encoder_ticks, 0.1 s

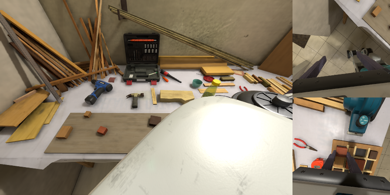R joints 84 138 -90 50 -84 90 50, -170 -765 76, 0 0 -100, -68 73 0, 44. L joints 117 74 -86 120 113 -112 51, 330 330 225, 0 0 -100, 0 -100 0, 128. Torso joints 360. Base. Camera 125 -59 461, 48 -51 -71, -73 -68 0
3009,3613,1022,2619,1090,3069,2612,44,3383,2890,1075,3417,3335,776,2629,128,360,0,0,2048

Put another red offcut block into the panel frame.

3011,3610,1021,2615,1089,3068,2611,34,3383,2890,1075,3417,3335,776,2629,128,360,0,0,2048
